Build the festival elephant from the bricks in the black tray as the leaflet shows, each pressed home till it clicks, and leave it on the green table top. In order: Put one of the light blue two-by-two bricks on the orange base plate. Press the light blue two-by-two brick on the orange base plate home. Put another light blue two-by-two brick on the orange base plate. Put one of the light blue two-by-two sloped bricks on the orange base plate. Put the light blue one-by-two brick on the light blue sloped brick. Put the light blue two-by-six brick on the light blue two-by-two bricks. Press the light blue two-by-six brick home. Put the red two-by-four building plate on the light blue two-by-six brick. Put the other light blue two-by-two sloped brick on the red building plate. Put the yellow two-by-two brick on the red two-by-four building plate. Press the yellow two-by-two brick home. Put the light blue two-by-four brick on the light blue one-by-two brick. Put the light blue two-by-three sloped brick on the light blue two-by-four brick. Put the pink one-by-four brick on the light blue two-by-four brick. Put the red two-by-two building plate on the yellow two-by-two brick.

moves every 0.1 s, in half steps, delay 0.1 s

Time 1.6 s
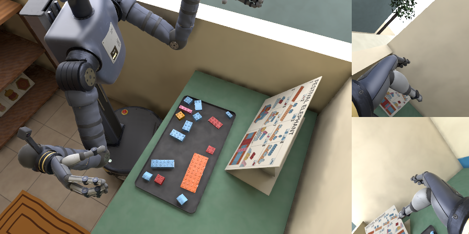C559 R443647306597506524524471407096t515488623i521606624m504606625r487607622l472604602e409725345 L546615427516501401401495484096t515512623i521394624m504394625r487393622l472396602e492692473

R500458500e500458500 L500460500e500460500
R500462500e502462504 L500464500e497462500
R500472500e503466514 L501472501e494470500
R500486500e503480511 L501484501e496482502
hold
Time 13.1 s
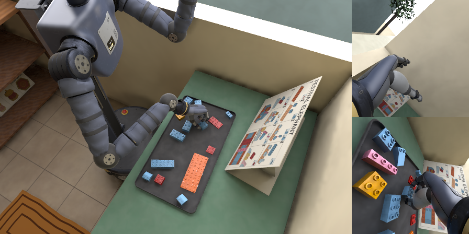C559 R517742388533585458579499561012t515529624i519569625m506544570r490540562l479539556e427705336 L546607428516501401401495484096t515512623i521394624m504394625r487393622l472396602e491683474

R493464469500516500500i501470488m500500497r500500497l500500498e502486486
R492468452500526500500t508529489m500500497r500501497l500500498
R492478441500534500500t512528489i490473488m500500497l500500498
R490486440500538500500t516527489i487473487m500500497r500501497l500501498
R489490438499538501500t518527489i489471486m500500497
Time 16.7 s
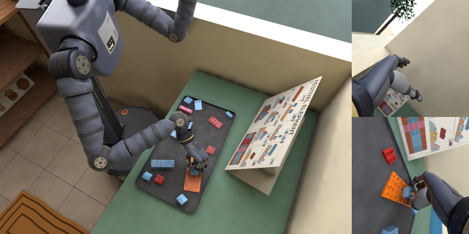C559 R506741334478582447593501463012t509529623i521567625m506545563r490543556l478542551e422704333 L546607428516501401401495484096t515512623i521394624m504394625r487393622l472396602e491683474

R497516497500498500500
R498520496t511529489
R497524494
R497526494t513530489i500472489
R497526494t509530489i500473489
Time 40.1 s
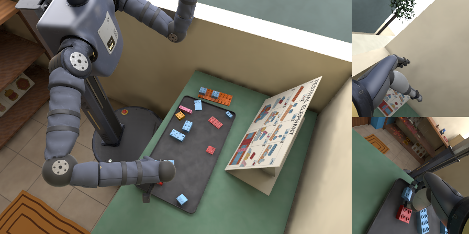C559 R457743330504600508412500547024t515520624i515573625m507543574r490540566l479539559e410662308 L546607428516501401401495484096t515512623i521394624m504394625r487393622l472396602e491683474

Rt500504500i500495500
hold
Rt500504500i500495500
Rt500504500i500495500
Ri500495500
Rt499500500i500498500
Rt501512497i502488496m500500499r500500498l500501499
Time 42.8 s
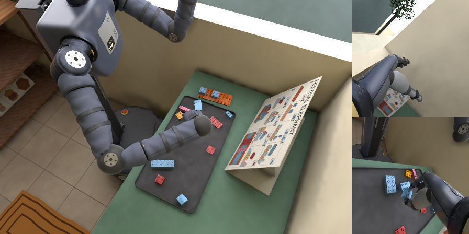C559 R507731381508600502473500596014t515526624i515566625m507545562r490543556l478542551e443681324 L546607428516501401401495484096t515512623i521394624m504394625r487393622l472396602e491683474

R574502576501538499500
R575504575500538497500
R575506575500536497500e552510547
R573508575499536499500
R573508575499538499500
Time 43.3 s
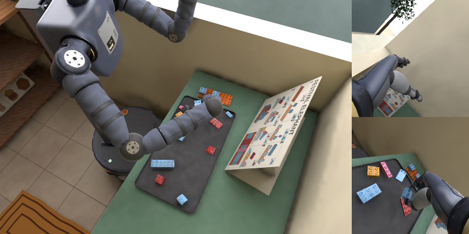C559 R527732401507600499507500600014t515526624i515566625m507545562r490543556l478542551e457684337 L546607428516501401401495484096t515512623i521394624m504394625r487393622l472396602e491683474

R574510576500538497500
R575512575500538497500
R571516571500532497500
R564518564500526497500
R549524547499516499500
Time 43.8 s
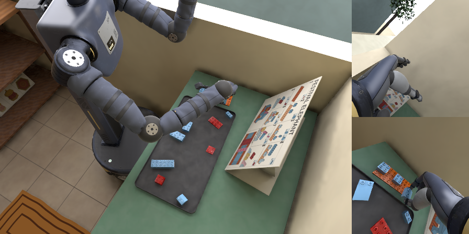C559 R546736420507600498537500593014t515526624i515566625m507545562r490543556l478542551e470686356 L546607428516501401401495484096t515512623i521394624m504394625r487393622l472396602e491683474

R529528527499508499500
R513524509
hold
hold
hold
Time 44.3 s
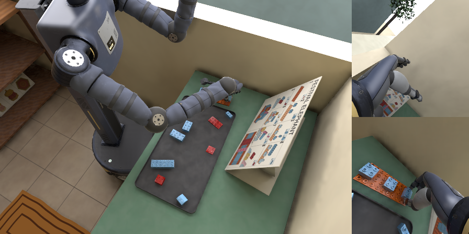C559 R550740424507600497540500591014t515526624i515566625m507545562r490543556l478542551e472687362 L546607427516501401401495484096t515512623i521394624m504394625r487393622l472396602e491683474

hold
R501504501500496500500
R501506501500494500500
R501506501
R501506501500498500500
R500508503
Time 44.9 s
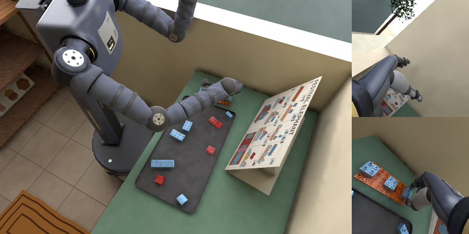C559 R550741424507600497538500593014t515526624i515566625m507545562r490543556l478542551e472687363 L546607428516501401401495484096t515512623i521394624m504394625r487393622l472396602e491683474

R499508501
hold
hold
R500508500
R500512500
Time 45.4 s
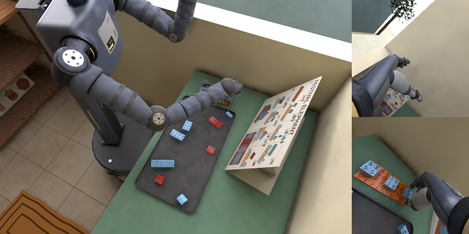C559 R550742424508600497537500593014t515526624i515566625m507545562r490543556l478542551e472688363 L546607428516501401401495484096t515512623i521394624m504394625r487393622l472396602e491683474

R500518500
R500522500
R500524500
R499524499
hold
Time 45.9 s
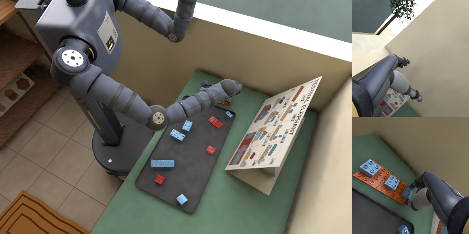C559 R550743425508600497537499593015t515525624i515565625m507545562r490543556l478542551e472688364 L545606428516501401401495484096t515512623i521394624m504394625r487393622l472396602e491683474

R500524497
hold
hold
R500528497
R501532499499500504500
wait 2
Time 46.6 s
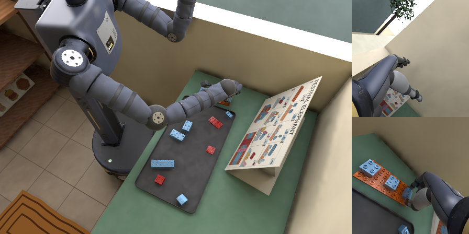C559 R550743425508600497538500593015t515525624i515565625m507545562r490543556l478542551e473688365 L545606428516501401401496484096t515512623i521394624m504394625r487393622l472396602e491683474

hold
R498514496t502517496i503485495
R498500496t500501500i500501500
R500498497t500498500i500501500
R499498499t500497500i500502500
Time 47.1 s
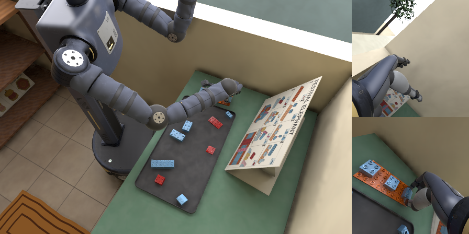C559 R550743425506600496537501593017t515524624i515567625m507545562r490543556l478542551e473688364 L546607428516501401401495484096t515512623i521394624m504394625r487393622l472396602e491683474

Rt500497500i500503500
Rt500494500i500507500m500499503r500499502l500499501
Rt500496500i500507500m500499506r500497503l501498505
Rm499500507r500498506l500499503
R500498500m499500506r500499504l501498504
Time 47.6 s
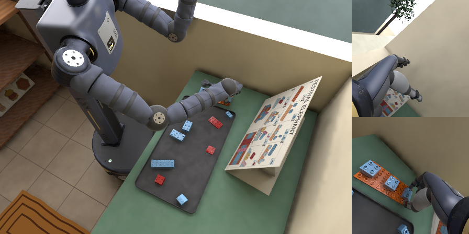C559 R550743424506600497537501593026t515518624i515574625m507543567r490541558l478540554e473688364 L546607428516501401401495484096t515512623i521394624m504394625r487393622l472396602e491683474

R499482499m499500506r500500503l501498503e504488490
R499468499r500500502l501498503
R495472487m500500503r500500502l500500502
R490486475r500500502
R490496466r500500502l500500501
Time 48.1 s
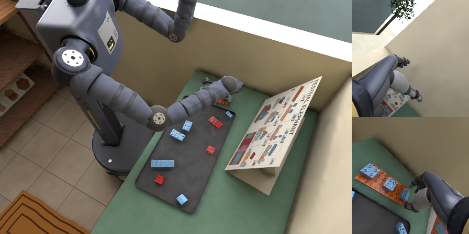C559 R549738423507600496538501593027t515518624i515575625m506543574r490540563l479539558e472685360 L546607428516501401401495484096t515512623i521394624m504394625r487393622l472396602e491683474

R487502469r500500502l500500502
R492508482
R497514494
R501524501
R503532503
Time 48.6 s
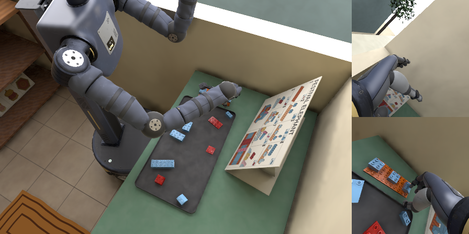C559 R548739418507600497537500593027t515518624i515575625m506543574r490540566l478539560e470687357 L546607428516501401401495484096t515512623i521394624m504394625r487393622l472396602e491683474

R501538501
Ri499505502
R498518493
R495496490i499509503
R497476492i499508502
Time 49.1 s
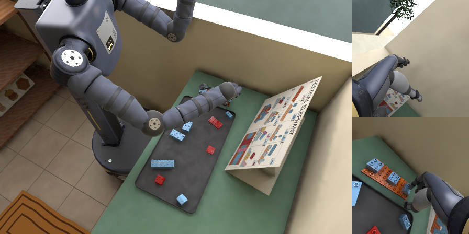C559 R548739418507600498537499593026t515518624i515573625m506543574r490540566l478539560e470687357 L545606428516501401401495484096t515512623i521394624m504394625r487393622l472396602e491683474

R500462497499500501500i500506501
R500468500i500499500
R499488501i500497499
hold
Ri500498499
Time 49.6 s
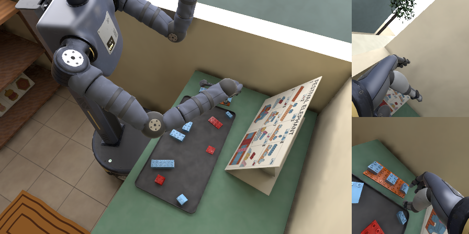C559 R548733417507600497537500593028t515518624i515577626m506544574r490540566l478539560e470685355 L546606428516501401401495484096t515512623i521394624m504394625r487393622l472396602e491683474

hold
hold
R498496493498492496500
R498494487497482492500
R498494482497474486500
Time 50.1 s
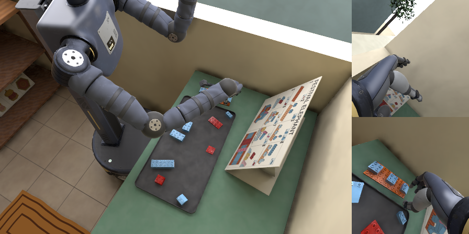C559 R548733417509600497534500594027t515518624i515576625m506544574r490540566l478539560e470685355 L546607428516501401401495484096t515512623i521394624m504394625r487393622l472396602e491683474

R498496482495470482500
R496498480495468482500
R496500480496466483500
R498502479499466483500
R499502477501466482500e492498485
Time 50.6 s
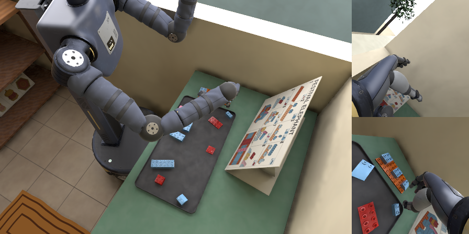C559 R548732412525597498505501600027t515518624i515576625m506544574r490540566l478539560e468685351 L546607428516501401401495484096t515512623i521394624m504394625r487393622l472396602e491683474

R498502479501466482500
R498500479502466480500
R498502479503466481500
R499504477505468483500
R499504477505468483500
